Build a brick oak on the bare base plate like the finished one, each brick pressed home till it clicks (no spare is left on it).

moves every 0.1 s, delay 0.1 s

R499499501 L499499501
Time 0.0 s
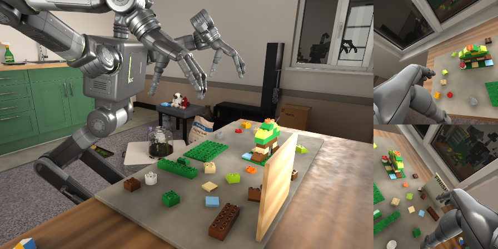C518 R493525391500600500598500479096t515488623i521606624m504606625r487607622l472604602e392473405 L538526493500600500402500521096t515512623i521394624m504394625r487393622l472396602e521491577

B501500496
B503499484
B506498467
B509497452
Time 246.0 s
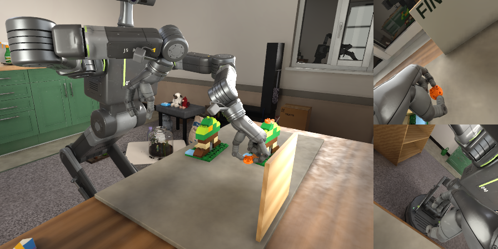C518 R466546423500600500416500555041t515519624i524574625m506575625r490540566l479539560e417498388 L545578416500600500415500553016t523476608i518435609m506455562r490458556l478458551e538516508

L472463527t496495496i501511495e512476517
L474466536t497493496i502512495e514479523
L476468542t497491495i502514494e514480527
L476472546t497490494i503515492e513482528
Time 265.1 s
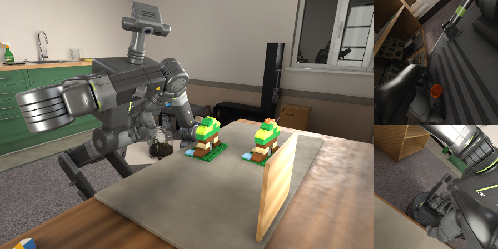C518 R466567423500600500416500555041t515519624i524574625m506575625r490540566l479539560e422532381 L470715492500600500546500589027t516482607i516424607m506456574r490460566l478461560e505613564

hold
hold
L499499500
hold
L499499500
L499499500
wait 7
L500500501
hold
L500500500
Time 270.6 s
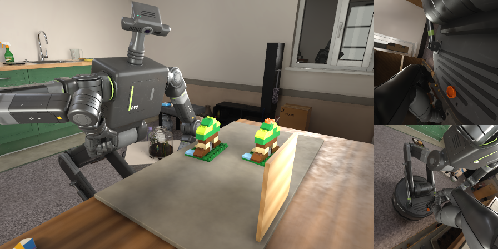C518 R430587420500600500501500600000t533578594i529610621m505541564r490537559l478538555e357536401 L469703492522584451588505548027t516482607i516424607m506456574r490460566l478461560e508609575

R488539511500519500500 L500501502491511493500
R492541513499519500500 L500500501493509494500
R496542515499519500500e489497512 L501500501495507496500
R499544516500519500500e496499505 L500500501496505497500
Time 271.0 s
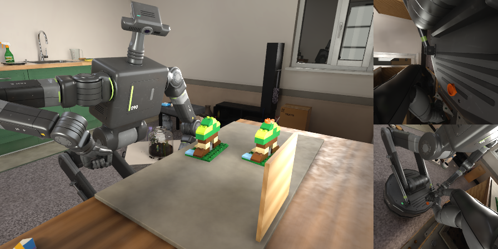C518 R426603425499600500528500596000t533578594i529610621m505541564r490537559l478538555e350533408 L469703492522576438594501534027t516482607i516424607m506456574r490460566l478461560e508609575

R502545517500519499500e501499499 L501500500498503498500
R505545518500519499500e507501492 L500500500499501499500
R507545519499518500500e514506485
R509546519499516500500
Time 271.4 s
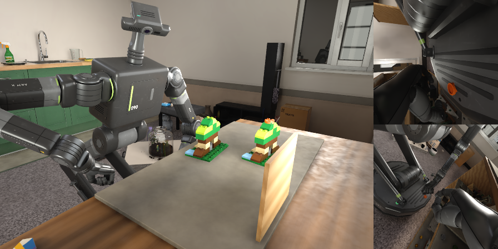C518 R427622432499600500552500585000t533578594i529610621m505541564r490537559l478538555e353534405 L470703492521573435595500531027t516482607i516424607m506456574r490460566l478461560e508609575

R511547520500513500500
R513549522500508499500
R515549524499504499500 L500499500
R517548526499503499500e544544480
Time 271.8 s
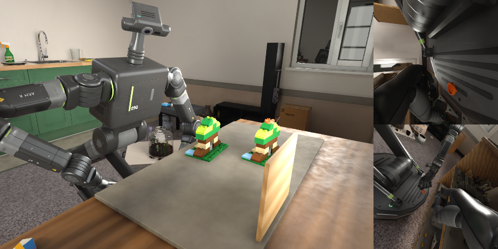C518 R431642440499600500565501576000t533578594i529610621m505541564r490537559l478538555e369544392 L470703492521573435595500531027t516482607i516424607m506456574r490460566l478461560e508610575

R519547527500503499500e534553493
R522547529500504499500
R525546530500504499500
R527541529500503499500
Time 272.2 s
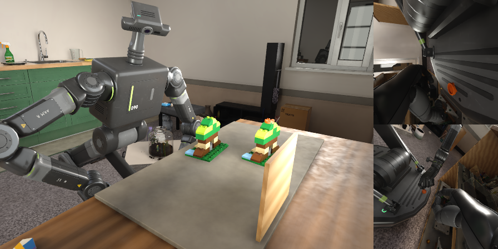C518 R439661451499600500568500574000t533578594i529610621m505541564r490537559l478538555e381567392 L469703492521573435595500531027t516482607i516424607m506456574r490460566l478461560e508609575

R528540529
R530539529502499499500
R531539529503498499500
R531540528504497499500
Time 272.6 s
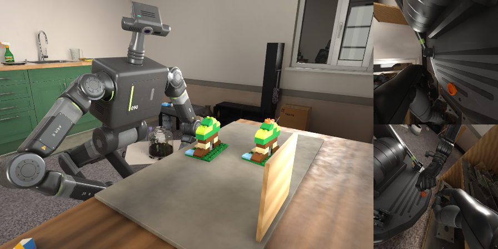C518 R450678463500600503568498573000t533578594i529610621m505541564r490537559l478538555e394586399 L469703492521573435595500531027t516482607i516424607m506456574r490460566l478461560e508609575

R527541525504497499500
R522543519504497498500
R515541513503498499500
R508537507502499499500
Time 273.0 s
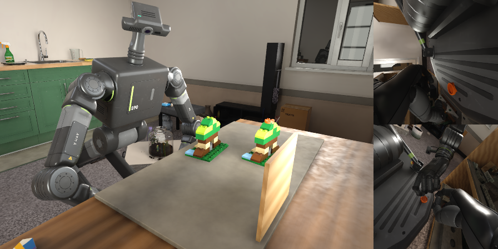C518 R461696472501600508565493575000t533578594i529610621m505541564r490537559l478538555e411597407 L469703492521573435595500531027t516482607i516424607m506456574r490460566l478461560e508609575

R503530502
R500523500
R500514500500500500500
R500506500
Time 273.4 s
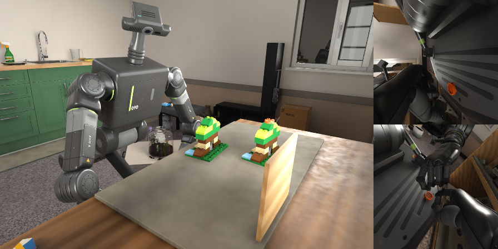C518 R462707473502600510565491576000t533578594i529610621m505541564r490537559l478538555e419601412 L469703492521573435595500531027t516482607i516424607m506456574r490460566l478461560e508609575

hold
hold
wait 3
R499499499
hold
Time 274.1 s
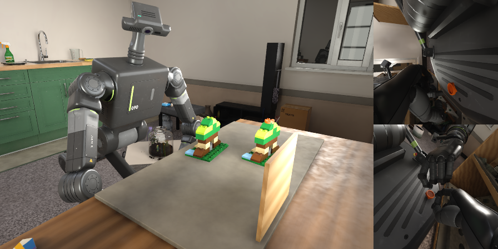C518 R462708473502600510565491576000t533578594i529610621m505541564r490537559l478538555e419601412 L469703492521573435595500531027t516482607i516424607m506456574r490460566l478461560e508609575

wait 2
Li500500501
Lt501503506i499495508
Lt502512515i498485516
Lt500522516i499476515
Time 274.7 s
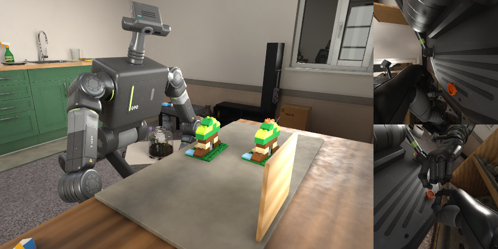C518 R462708473502600510565491576000t533578594i529610621m505541564r490537559l478538555e419601412 L469703492521573435595500531034t517486614i515417617m506456574r490460566l478461560e508609575

Lt497525510i501481508
Lt498519503
Li501495499
Lt500503499
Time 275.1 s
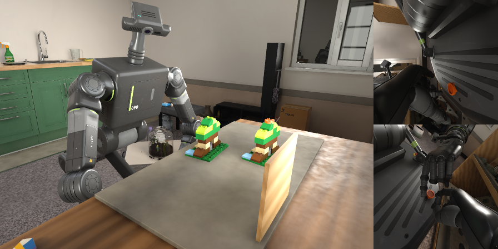C518 R462708473502600510565491576000t533578594i529610621m505541564r490537559l478538555e419601412 L469703492521573435595500531070t515512623i516397624m506456574r490460566l478461560e508609575

hold
hold
hold
hold
hold
